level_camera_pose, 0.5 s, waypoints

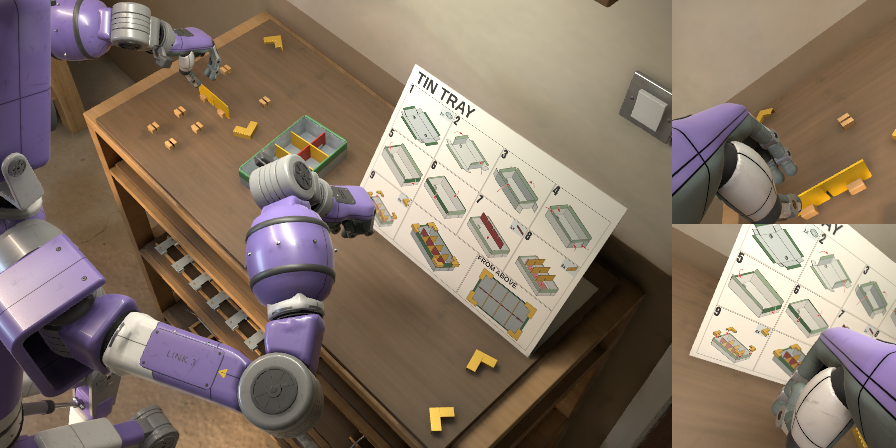R 5 1036 751, 0 100 0, 91 0 42, 0, tips 21 44 80, 17 48 124, 6 44 74, -10 40 66. L -279 1104 1192, 5 100 4, -71 6 -70, 18, tips 14 -30 124, 24 -63 125, 7 -63 125, -10 -40 66. Base. Camera 1184, -1 80 60, 100 1 0
R501759438500600500591500542000t500500500i500500500m500500500r500500500 L430776548505600504429506430018t500500500i500500500m500500500r500500500 B500500500

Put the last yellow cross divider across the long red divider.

Rt501501501m500499500 L431786548505600504429506430004t501493500i500508500m500508500 B499500500
